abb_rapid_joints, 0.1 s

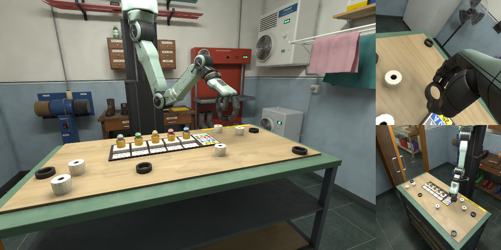R joints -31 16 115 -6 -94 8, 559 289 125, 0 1 -100, 93 36 0, 42, tips 20 25 149, 31 86 150, 8 87 150, -13 52 67. Torso joints 685. Base. Camera 1236 -121 300, -91 31 -27, 32 95 -2
MoveAbsJ [-31.2,16.3,114.7,-5.7,-94.0,7.6], vmax, fine, tool0;
g_MoveTo 42.2;
Set_thumb [19.9,24.9,148.6];
Set_index [30.6,85.8,149.8];
Set_middle [8.3,86.6,149.5];
Set_ring [-13.3,51.8,67.1];
Set_torso [685.0];
Set_base [0.0,0.0,0.0];

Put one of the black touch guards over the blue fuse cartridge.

MoveAbsJ [-26.7,12.6,120.0,-5.5,-95.9,6.4], vmax, fine, tool0;
g_MoveTo 27.3;
Set_thumb [20.6,37.1,146.3];
Set_index [29.8,80.0,148.7];
Set_middle [8.3,80.7,147.9];
Set_ring [-13.3,51.9,67.0];
Set_base [-0.1,0.0,0.0];
